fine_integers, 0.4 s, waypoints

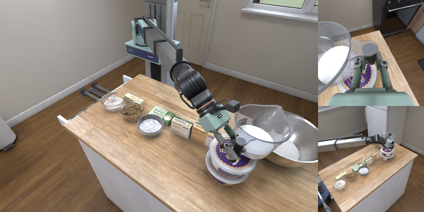R 749 917 220, 22 81 -55, 96 -27 -2, 25. Camera 1113 910 655, -60 -44 -67, -58 81 -1
74949,91717,21968,-18760,-14070,-9981,2514

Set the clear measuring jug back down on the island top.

84392,78239,22736,-16340,-15992,-8664,35
